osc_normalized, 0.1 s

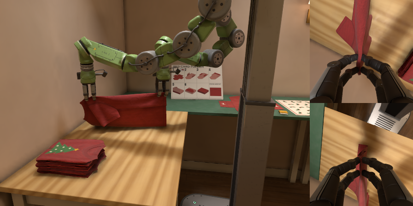R 336 -30 194, 10 -19 -98, -45 87 -21, 0, tips 18 -8 146, 18 8 146, -18 7 147, -18 -10 147. L 659 139 193, 10 -20 -98, -45 86 -22, 0, tips 18 3 147, 18 -13 147, -18 -13 147, -18 4 147. Base. Camera 58 1087 467, 26 -93 -27, -96 -27 -1

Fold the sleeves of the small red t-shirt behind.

[0.047, -0.041, 0.038, -0.013, -0.010, 0.064, 1.00, 0.000, 0.000, 0.000, 0.000, 0.000, 0.000, 0.000, 0.000, 0.000, 0.000, 0.000, 0.000, 0.007, 0.033, 0.036, -0.022, -0.012, 0.059, 0.99, 0.000, 0.000, 0.000, 0.000, 0.000, 0.000, 0.000, 0.000, 0.000, 0.000, 0.000, 0.000, 0.000, 0.000, 0.000]
